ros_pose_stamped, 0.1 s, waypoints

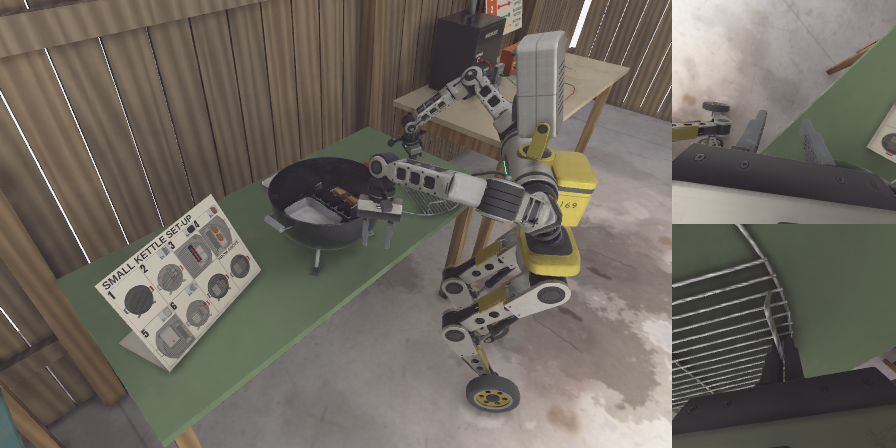R 386 -461 765, -16 -14 -98, 44 -89 6, 5. L 461 345 1009, 0 31 -95, 100 0 0, 47. Base. Camera 401 1186 1773, 15 -75 -64, -98 -20 0
right_pose: {position: {x: 0.3857, y: -0.4614, z: 0.7645}, orientation: {x: 0.968, y: 0.224, z: -0.095, w: 0.052}}
right_gripper: {position: 0.0047}
left_pose: {position: {x: 0.4608, y: 0.3447, z: 1.0086}, orientation: {x: -0.697, y: -0.700, z: -0.111, w: 0.110}}
left_gripper: {position: 0.0475}
base: {forward: 0.0000, left: 0.0000, turn_left: 0.000}

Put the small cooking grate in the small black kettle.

right_pose: {position: {x: 0.3916, y: -0.4543, z: 0.8163}, orientation: {x: 0.946, y: 0.305, z: -0.091, w: 0.057}}
right_gripper: {position: 0.0000}
left_pose: {position: {x: 0.4612, y: 0.3443, z: 1.0088}, orientation: {x: -0.696, y: -0.701, z: -0.110, w: 0.111}}
base: {forward: -0.0002, left: 0.0001, turn_left: -0.001}
